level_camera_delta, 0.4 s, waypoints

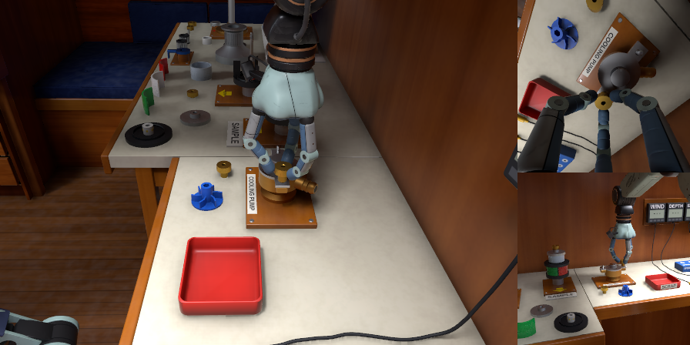R 43 313 484, -1 100 0, 99 1 13, 24, tips 0 -19 147, 16 10 147, -18 11 147. Camera 410, 1 56 83, 100 -2 0

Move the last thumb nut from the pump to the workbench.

R500501500500435500482t500510495i489494494m513492493
